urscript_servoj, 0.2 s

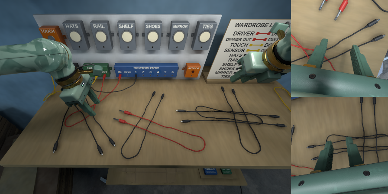R joints 126 68 -109 121 103 -85 80, 509 -312 207, 51 1 -86, 0 -100 -1, 26. L joints 111 50 -107 110 125 -81 -12, 469 189 109, 3 -24 -97, -100 2 -4, 45. Torso joints 314. Base. Head 0 45. Camera 157 0 472, 71 0 -71, 0 -100 0
servoj([2.2073, 1.1904, -1.8985, 2.1106, 1.8035, -1.4913, 1.3892]) # right
rq_move(194) # right
servoj([1.9335, 0.8809, -1.8599, 1.9230, 2.1748, -1.4162, -0.2088]) # left
rq_move(150) # left
set_torso([0.314])
set_base([0.000, 0.000, 0.0000])
set_head([0.0017, 0.7860])

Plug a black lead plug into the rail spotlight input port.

servoj([2.2072, 1.1898, -1.8989, 2.1108, 1.8034, -1.4920, 1.3903]) # right
servoj([1.9190, 0.9872, -1.8389, 1.9458, 2.2575, -1.5654, -0.5242]) # left
set_base([0.000, 0.000, -0.0004])
